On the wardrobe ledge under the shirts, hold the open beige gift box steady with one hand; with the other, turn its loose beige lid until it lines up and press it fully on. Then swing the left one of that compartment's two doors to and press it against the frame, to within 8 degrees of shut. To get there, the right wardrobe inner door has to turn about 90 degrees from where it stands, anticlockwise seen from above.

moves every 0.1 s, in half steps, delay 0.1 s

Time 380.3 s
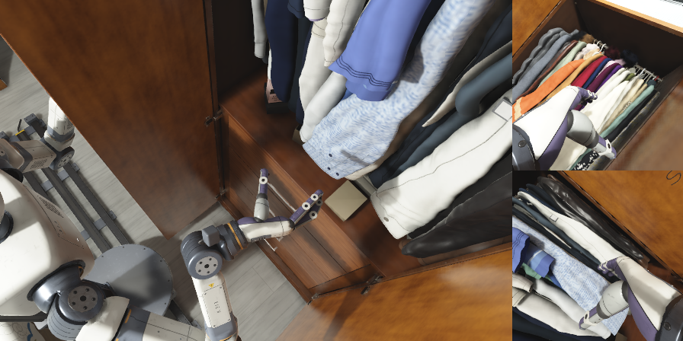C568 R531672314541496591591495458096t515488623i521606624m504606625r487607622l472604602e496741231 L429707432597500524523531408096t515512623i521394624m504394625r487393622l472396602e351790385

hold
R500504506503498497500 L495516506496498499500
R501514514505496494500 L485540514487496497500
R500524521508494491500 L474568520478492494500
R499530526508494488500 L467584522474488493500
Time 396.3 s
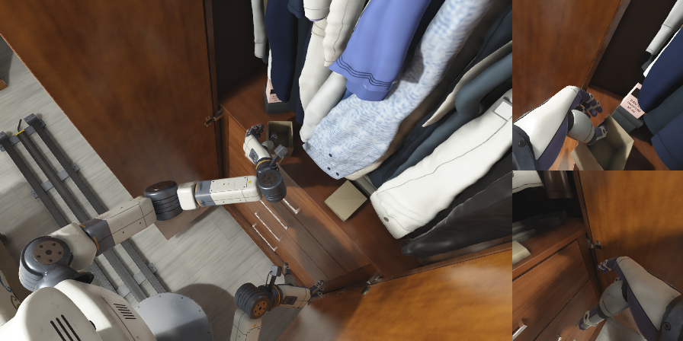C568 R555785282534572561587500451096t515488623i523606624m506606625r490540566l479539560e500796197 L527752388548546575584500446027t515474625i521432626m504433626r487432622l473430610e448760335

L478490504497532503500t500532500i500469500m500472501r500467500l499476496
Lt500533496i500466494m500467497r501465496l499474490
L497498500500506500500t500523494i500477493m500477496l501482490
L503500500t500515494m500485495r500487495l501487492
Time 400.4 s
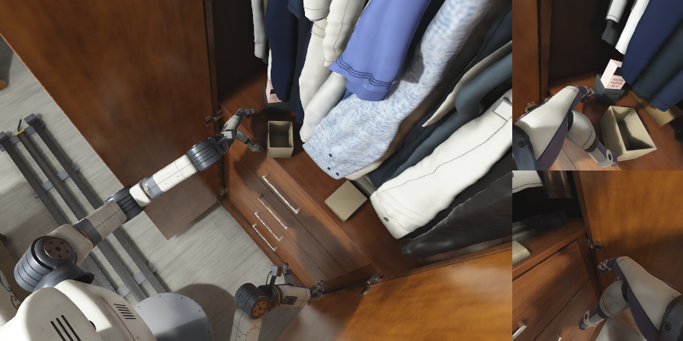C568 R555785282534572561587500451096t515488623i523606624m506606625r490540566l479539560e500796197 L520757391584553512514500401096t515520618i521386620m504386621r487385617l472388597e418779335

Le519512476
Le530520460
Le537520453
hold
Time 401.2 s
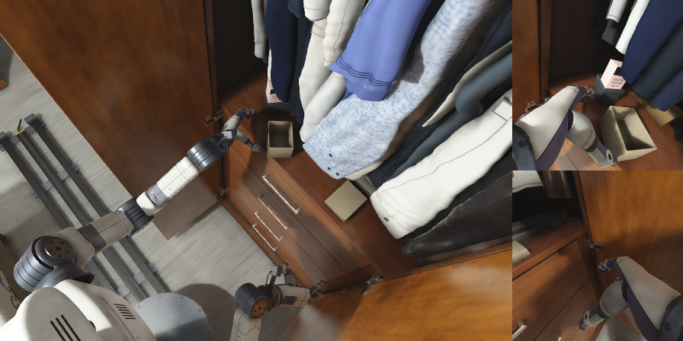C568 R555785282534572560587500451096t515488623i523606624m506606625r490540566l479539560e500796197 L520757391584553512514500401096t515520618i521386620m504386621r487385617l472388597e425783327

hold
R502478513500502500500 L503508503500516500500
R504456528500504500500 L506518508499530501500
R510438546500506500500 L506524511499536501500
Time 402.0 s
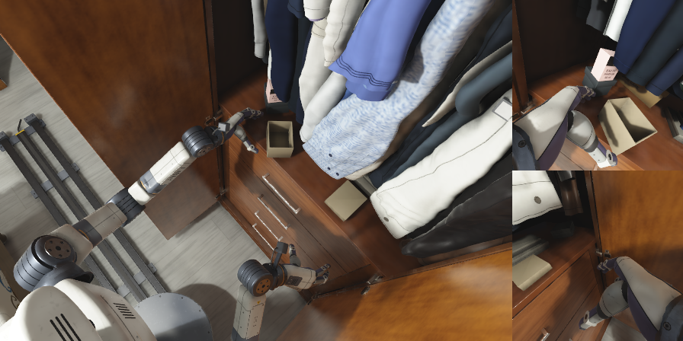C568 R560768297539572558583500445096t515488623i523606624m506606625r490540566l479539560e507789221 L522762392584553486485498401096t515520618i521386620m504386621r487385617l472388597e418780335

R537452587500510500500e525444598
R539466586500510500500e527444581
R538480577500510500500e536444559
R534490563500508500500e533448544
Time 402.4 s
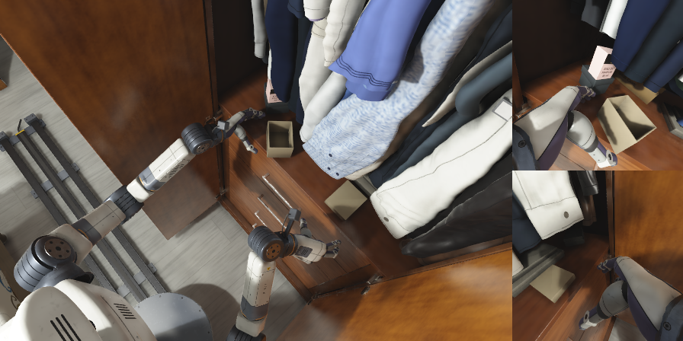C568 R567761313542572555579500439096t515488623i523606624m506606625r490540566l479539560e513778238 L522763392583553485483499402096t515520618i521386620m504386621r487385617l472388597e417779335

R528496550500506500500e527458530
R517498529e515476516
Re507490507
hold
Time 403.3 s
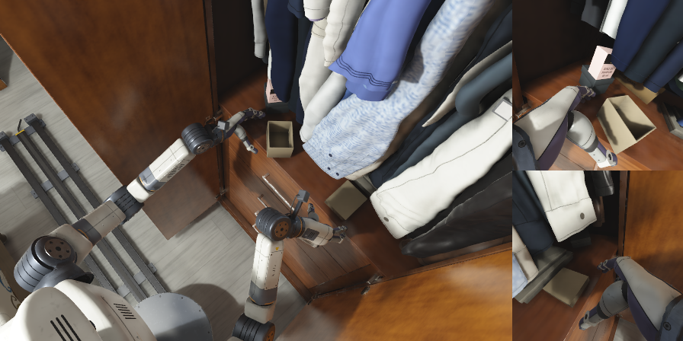C568 R571760320544572554578500437096t515488623i523606624m506606625r490540566l479539560e517772242 L523763392583553485483498402096t515520618i521386620m504386621r487385617l472388597e417779335

hold
hold
hold
R511504512499504501500e513482506
R524508524497508503500e523466516
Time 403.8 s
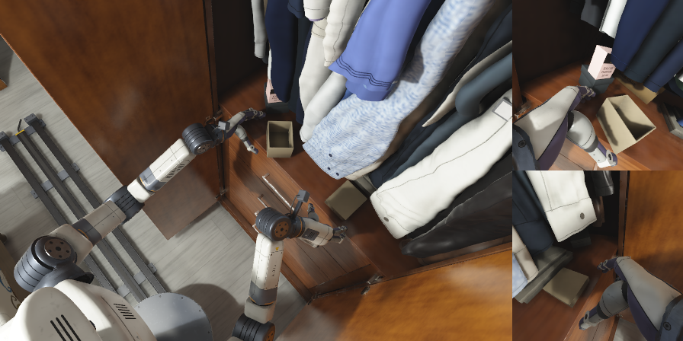C568 R571760320544572554578500437096t515488623i523606624m506606625r490540566l479539560e517771242 L523763392583553485483498402096t515520618i521386620m504386621r487385617l472388597e417779335

R536512535496510504500e530450527 L500500500
R542518540495512506500e526444531
R542520543495512506500e522438536
R542524540495512506500e518438537
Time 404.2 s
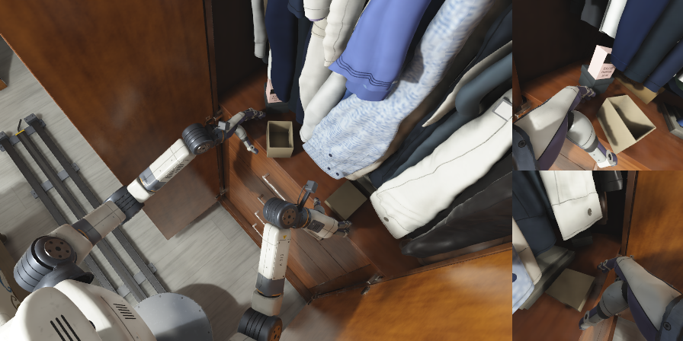C568 R577763325545575549574500432096t515488623i523606624m506606625r490540566l479539560e521764246 L523763392583553485483499402096t515520618i521386620m504386621r487385617l472388597e417779335

R534526534496508504500e513448530
R528526525497506503500t500505501i500493501m500495500e510458522
R521524519499504501500i500492501e505470515
R513520512t500505501i501493501m500495500e503480511
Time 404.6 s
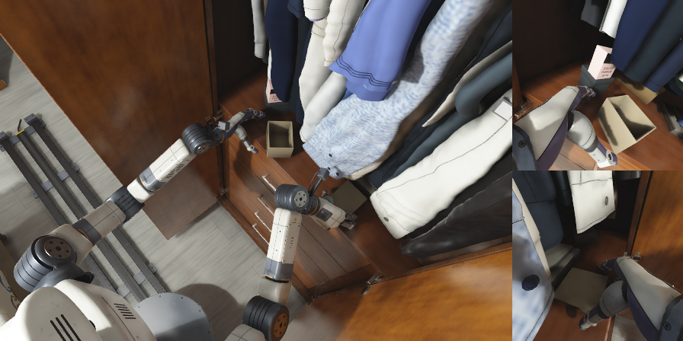C568 R584768332546577544569500428096t515489623i523603625m506605625r490540566l479539560e524753252 L523763392583553485483498401096t515520618i521386620m504386621r487385617l472388597e417779335

R506514505t500506500i501495500m500495500
Rt500506500i500495500m500495500
Rt500505500i500496500m500494500
Rt500500501i500501500
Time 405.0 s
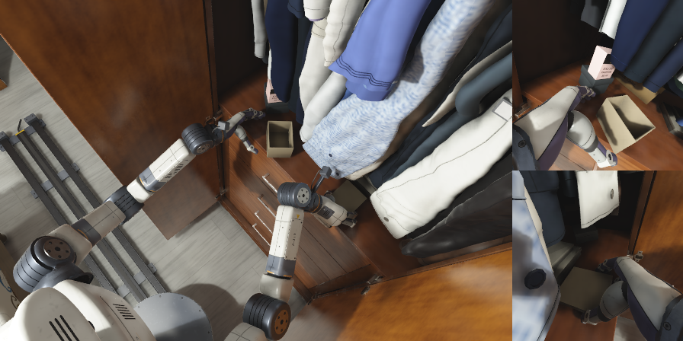C568 R586770333547577543568500427087t515496624i524595625m507601625r490540566l479539560e524751253 L523763391583553485483499402096t515520618i521386620m504386621r487385617l472388597e417779335

Rm499494501
Rm499494501 L504502498500498500500
Rt500499500m499494501 L514504494500490500500
Rm499494500 L526508489500484500500
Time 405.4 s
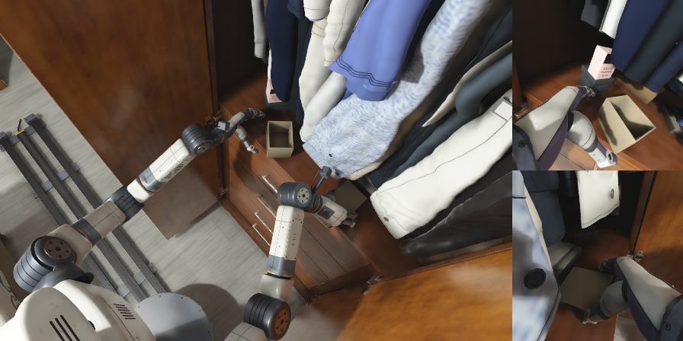C568 R586770333547577543568499427086t515496625i524596625m508598625r490540566l479539560e525751253 L523763391583553485483499401096t515520618i521386620m504386621r487385617l472388597e418779335

Rt500498499 L537510485500478500500
Rm499495500 L542508486500480500500t500496503i500507504m500504503r500504503l500505504
Rm499494501 L539506489500486500500e535498485
L528504496t500495503m500505503r500505503l500505504e514492502
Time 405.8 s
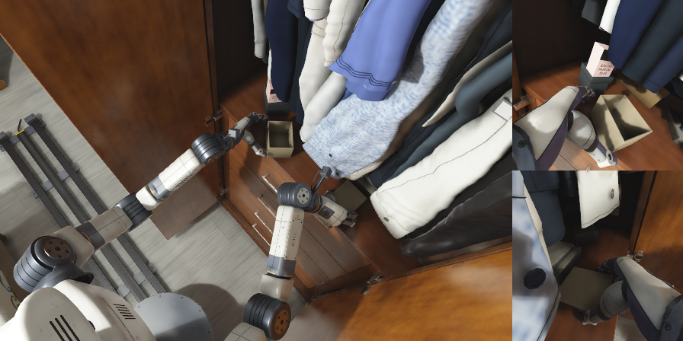C568 R586770333547577543568499427087t515494624i524596625m508595625r490540566l479539560e525751253 L530764389585553496496498400096t515519620i521389622m504388622r487387618l472391599e427781329

Li500503501m500501500r500504502l500503502e503494505
Rm498495500 L503502503500498500500t500499500i500502501m500501500
Lt500499500i500502501r500507501l500504503
Rm499500500
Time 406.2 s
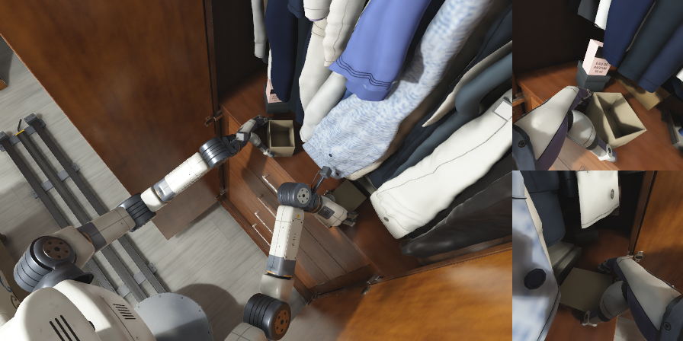C568 R586770333547577543568499427086t515493624i524596625m508593625r490540566l479539560e525751253 L532765389585553498498499400096t515515622i521393624m504390623r487392621l472395602e427780330

R499502501t500507501i500498500m499498500r500500499l500500499
R492490500r500500497l501500497e510494495
R484474499500498503500i500498500e517488491
R469460499501492501500t500505501i500498500m499495500r500500497l501500497e519496485
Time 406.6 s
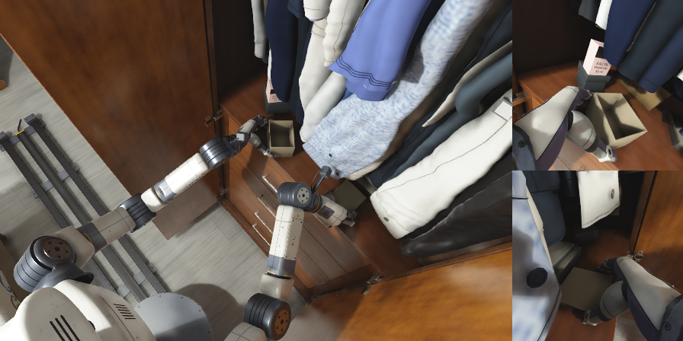C568 R585770333546578543568500427083t515496624i524595625m507594625r490540565l479539559e525750253 L532765389585553498499499400096t515515621i521394624m504391624r487397621l472400605e427780329

R452456500501486499500r500501498
R428458505501480499500r500501498l500501498
R413460513501474499500m500496500r500501498
R402466519503468500500
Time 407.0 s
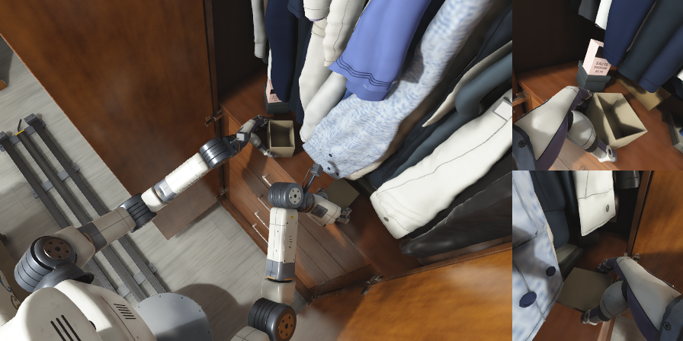C568 R577762334543577547574500433082t515496624i524594625m506593625r490541562l479540556e527751250 L533765389585553498499499400096t515515621i521394624m504391624r487397621l472400605e427780329

R402470522501464499500
R409470526501462499500e498510493
R422472530501462499500e501500499
R440472534500460500500
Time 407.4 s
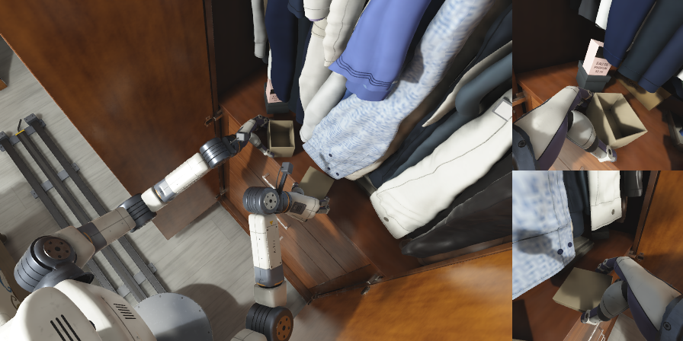C568 R555754339530576558589500454082t515496624i524594625m506593625r490541561l479540555e527755249 L532765389585553498499499400096t515515621i521394624m504391624r487397621l472400604e427780329

R450476538499460501500
R458478543499460501500t499505501i499498501
R464484546499462501500
R471490547497464500500
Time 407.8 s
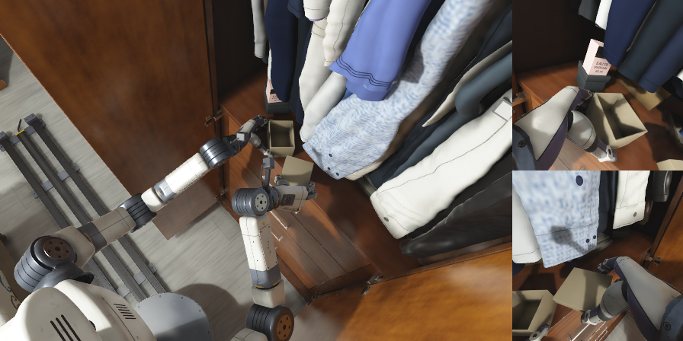C568 R545750347514576563598500479083t515496624i523594626m506593625r490541561l479540555e526753250 L533765389585553498499499400096t515515621i521394624m504391624r487397621l472400604e427780329

R478494545497468500500
R485496540499474501500e503484505
R489498533500480500500e509478505
R494500519500488500500e510484501
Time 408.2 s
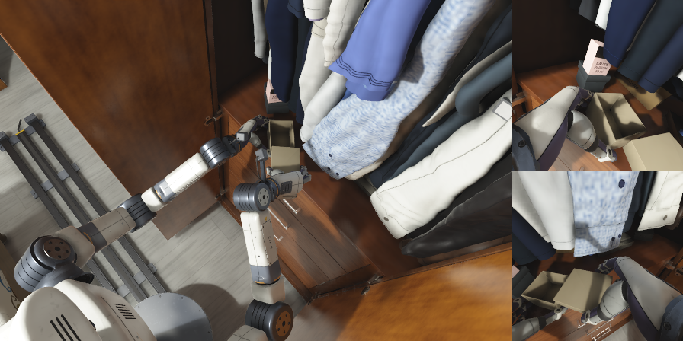C568 R541749354502578563600500497082t514496624i523594626m506593625r490541561l479540555e526751252 L533765389585553498499499400096t515515621i521394624m504391624r487397621l472400604e427780329

hold
hold
hold
R501500523503498500500e500486506
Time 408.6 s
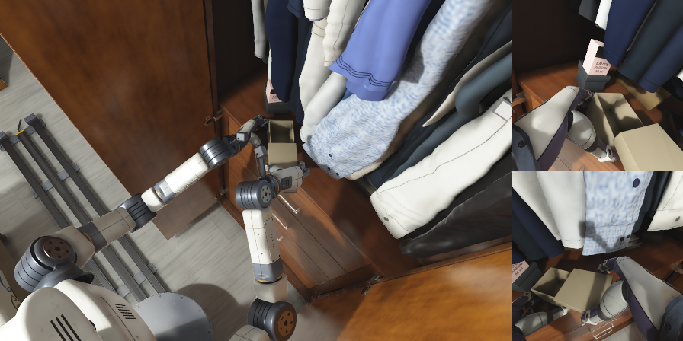C568 R540749357498578563600500503082t514496624i523594626m506593625r490541561l479540555e527749252 L533765389585553498499499400096t515515621i521394624m504391624r487397621l472400604e427780329

R502502545508498500500e502468515
R505504566511498499500e500454524
R507506573513498501500e496450529
R508504572511498502500e488450532
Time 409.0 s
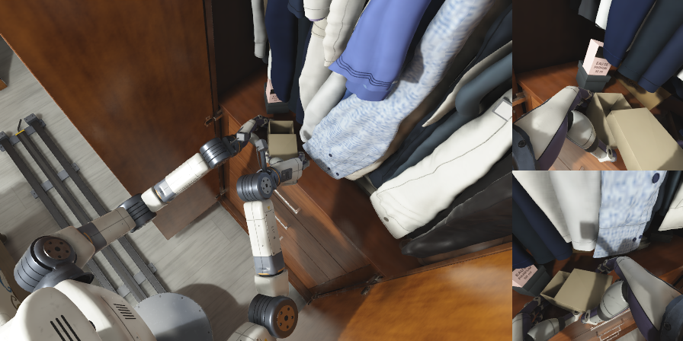C568 R540749366497574567600500504082t514496624i523594626m506593625r490541561l479540555e527744254 L533765389585553498499499400096t515515621i521394624m504391624r487397621l472400604e427780329

R510504563510498504500e485456529
R510504552507498504500e484458526
R509504538504498504500e488464522
R505506521503500505500e495474512
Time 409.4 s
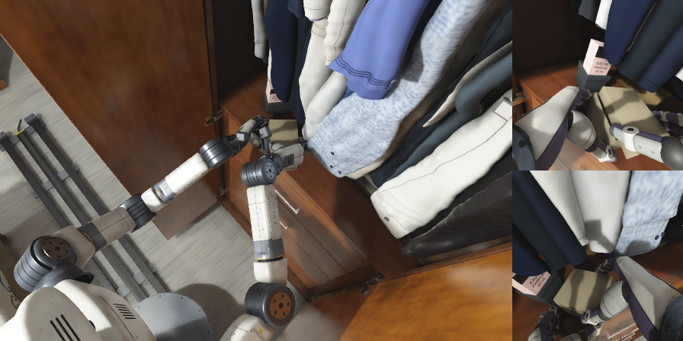C568 R542750378495570571600502506082t514496624i523594626m506593625r490541561l479540555e525735260 L533765389585553498499499400096t515515621i521394624m504391624r487397621l472400604e427780329

R503510508505500507500t499505501i500499500m501496500e503492500
R499510501e505496497
R499510501501502501500e503492500
R493506505e499486504
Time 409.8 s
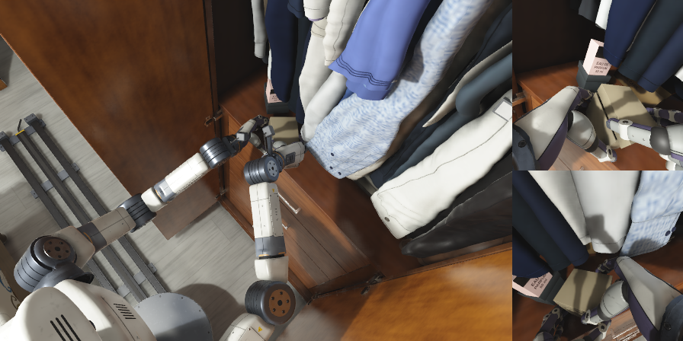C568 R542752380493568573600505505083t514496624i523594626m507593625r490541561l479540555e525731261 L533765389585553498499499400096t515515621i521394624m504391624r487397621l472400604e427780329

R492502506500504500500e495488506
R488502508501504499500e493490507
R488504508501502496500e495490506
R492504506502502491500e497492503
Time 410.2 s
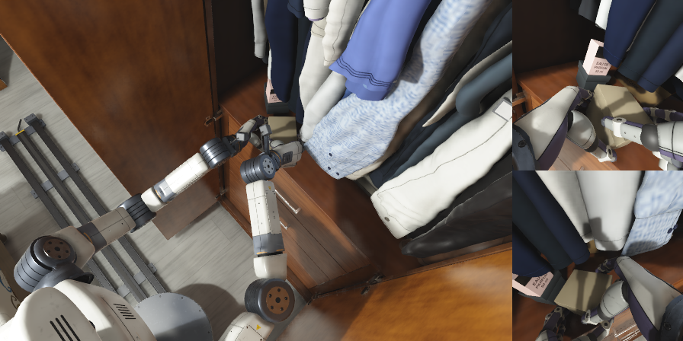C568 R541752381495568573600504503083t514496625i523594626m507593625r490541561l479540555e524730262 L532765389585553498499499400096t515515621i521394624m504391624r487397621l472400604e427780329

R495502503501500490500e499492504
R494504503498498490500
R497504503494496492500t501504500m499497500e499482504
R502504504490494496500
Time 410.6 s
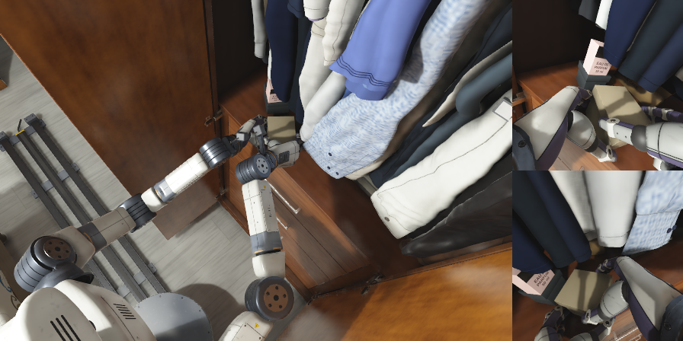C568 R540753382499569572600497504082t514497625i523594626m507594625r490541561l479540555e523727263 L532765389585553498499499400096t515515621i521394624m504391624r487397621l472400604e427780329

R503504503487494499500e495476509
R504506501489496501500m500495500
R503508500492500500500e493482507
R503506500496502502500
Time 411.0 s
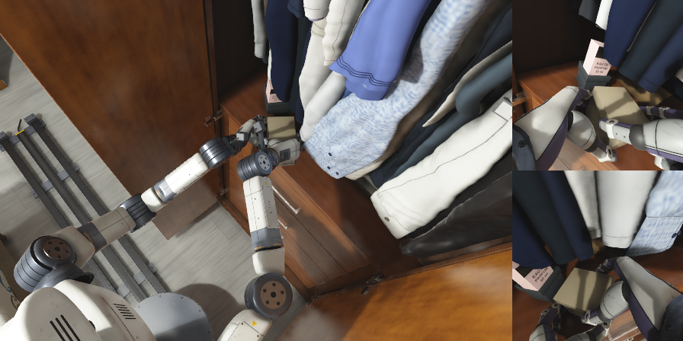C568 R541754382498574567600497506082t515496624i523594626m507593625r490541561l479540555e522724265 L532765389585553498499499400096t515515621i521394624m504391624r487397621l472400604e427780329

hold
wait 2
R503504500t500502500i500499500m500498500
R501506501t500501500i500501500m500501500
Rt500498500i500503500m500502500
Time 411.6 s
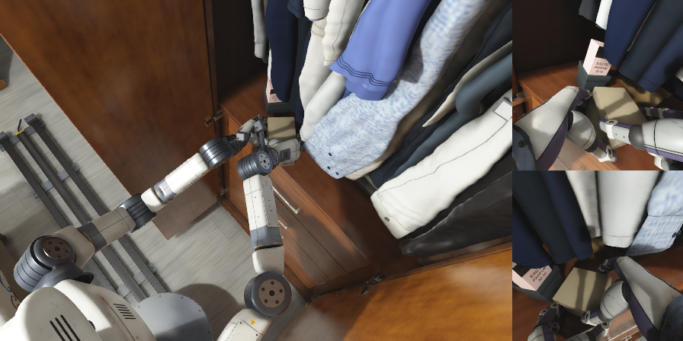C568 R541754382498574567600498506083t515496624i523594626m507593625r490541561l479540555e522723265 L532765389585553498499499400096t515515621i521394624m504391624r487397621l472400604e427780329

R500500500t500496500i500505500m500504500
R503494500t500492499i500509499m500512500r500500501l500500501
R503486500i500508499r500500502l500499502
R500476500l500499503
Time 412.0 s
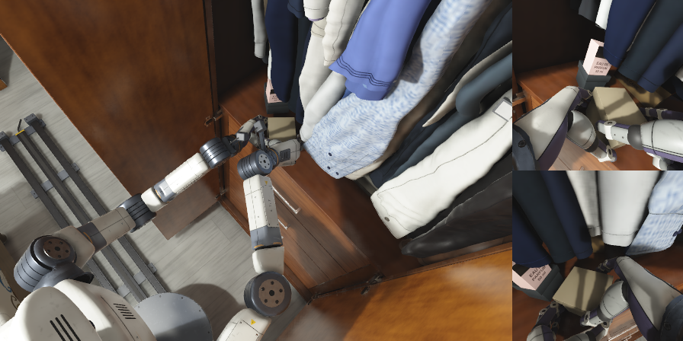C568 R541755382498574567600498506094t515491624i523601625m507599625r490541561l479540555e522723265 L533765389585553498499499400096t515515621i521394624m504391624r487397621l472400604e427780329

R499470501t500510502i500494501m500493500r500499504l501499504
R499474504503498500500t500517502i500488501m500488500
R500482508506496500500t500515501m500488500
R499488516507490498500t500510499i501494498m500488500r500500501
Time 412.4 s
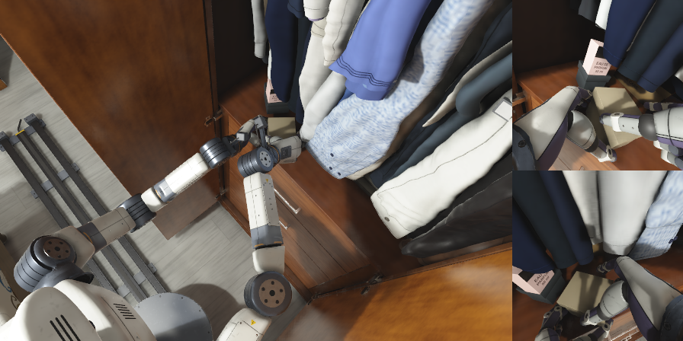C568 R541749382497574568600497506080t515500625i523594627m507596625r490540565l479539560e522721265 L532765389585553498499499400096t515515621i521394624m504391624r487397621l472400604e427780329

R500492524507486495500t500510499i501493499m500488500
R497498527511482494500t500507500i500489500m500489500
R497502524515484492500t500506500i500495500m500495500
R501504517515488495500i500495500m500497500
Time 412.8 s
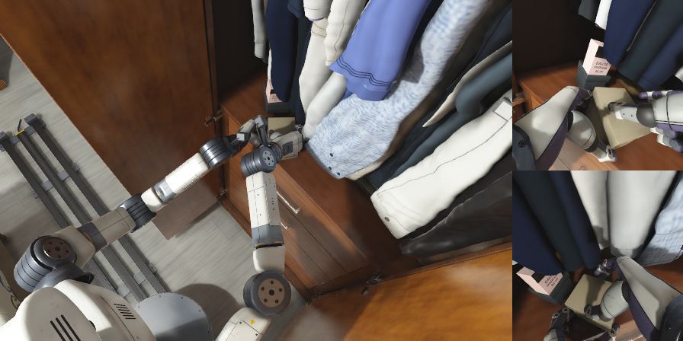C568 R540748387493570571599494516057t515511624i524584626m507582625r490540566l479539560e522722265 L532765389585553498499499400096t515515621i521394624m504391624r487397621l472400604e427780329

R501504511511492497500i500499500l500500499
R500508506t500503500i500498500m500497500r500500498l500500498
R500512503t500504500i500498500m500497500r500500497l500500497
R500518500t500502500m500499500r500500501l500500501
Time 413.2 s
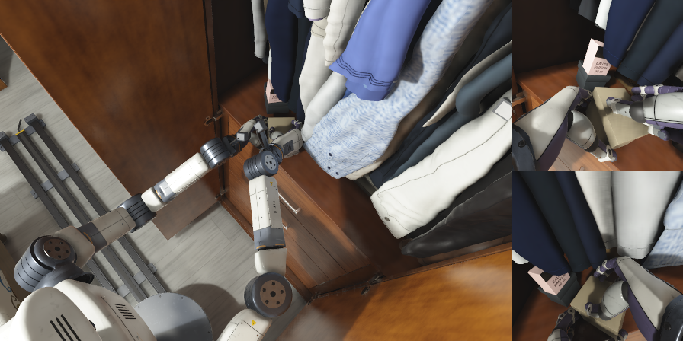C568 R540749389491565575598491520052t515514624i524582626m507580625r490540565l479539559e522724265 L533765389585553498499499400096t515515621i521394624m504391624r487397621l472400604e427780329

R500522500t500498500m500501500r500500502
R500526500
R500528500m499501500
R499532501t497496501e497506500
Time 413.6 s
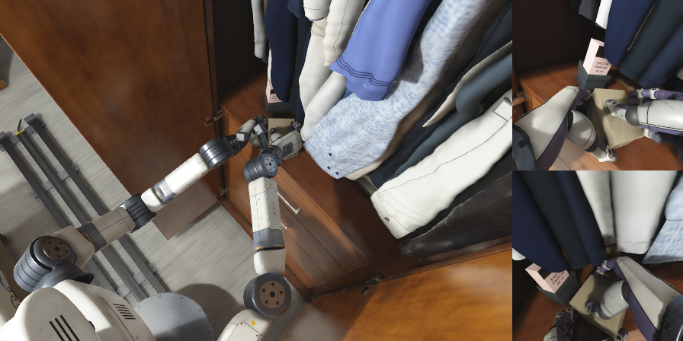C568 R540751389491565576598490520048t517516624i524580626m507579625r490540566l479539560e522725264 L532765389585553498499498400096t515515621i520394624m504391624r487397621l472400604e427780329

R499536501t496495501 Lr500497500l500497498
R500540503t495494501m498501501
R503542503t493494500
R503544503t491493500 L504496504
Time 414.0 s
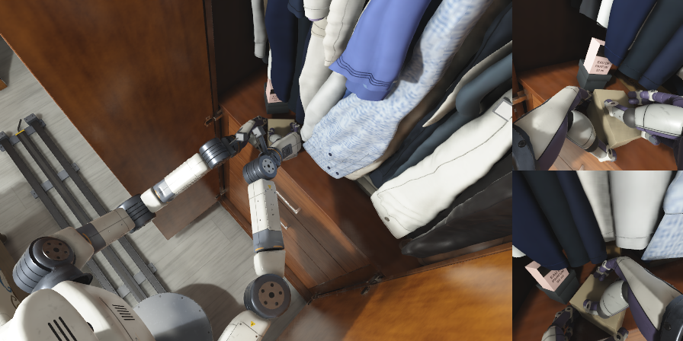C568 R540752388491564577597489520049t520517625i524580626m509581624r490540566l479539560e523726264 L532765388585553498499497400096t515515621i518394624m504391624r487395621l473400604e427780329

R503542505t490493500m497500502 Lr500503500l499499499
R503532506t488492500l500500499 Lr500499500l499496498
R503520506t487491499m496499502 Lr500499500
R503506506t486491499
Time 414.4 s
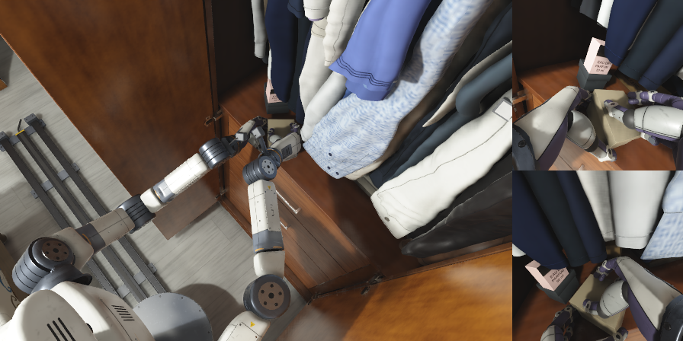C568 R540752388492564577597489520049t520516625i524580626m509580625r490540566l479539560e523726264 L532765388585553497499497400096t515515621i518394624m504391624r487395621l472399604e427780329

R502496504t486492499m495500502
R500486503t487493499m495501502 Lr500503500l500502501
R500482500t489495499m497501501
R500486500t492497499m498501500
